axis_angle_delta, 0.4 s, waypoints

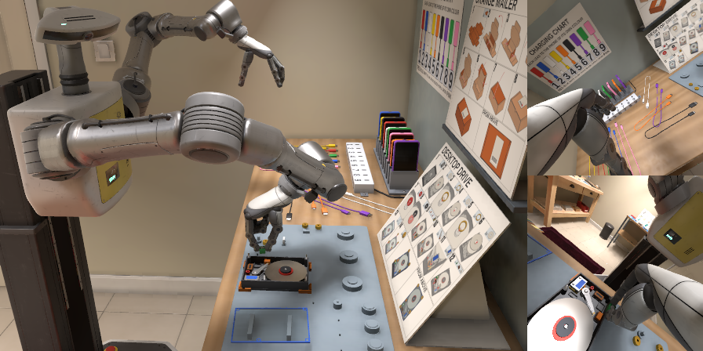R 499 -120 65, -3 0 -100, -100 -7 3, 1, tips 17 39 134, 17 64 135, 7 48 71, -11 44 63. L 450 418 336, 0 0 -100, -100 0 0, 104, tips 9 10 133, 25 -112 135, 6 -113 135, -11 -113 131. Base. Camera 605 -1133 662, -9 92 -38, 100 9 -2

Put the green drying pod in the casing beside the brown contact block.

right position: -1.2 -1.3 -0.5; rotation: -0.04 0.14 -0.99 4.5; gripper: 0.0; thumb: 0.1 1.3 -0.4; index: 0.2 -1.2 -0.4; middle: 0.0 0.0 -0.3; ring: 0.0 0.0 -0.2
left position: 0.1 0.1 -0.1; rotation: 0.87 0.26 0.43 0.1
base: 0.0 0.0 0.0
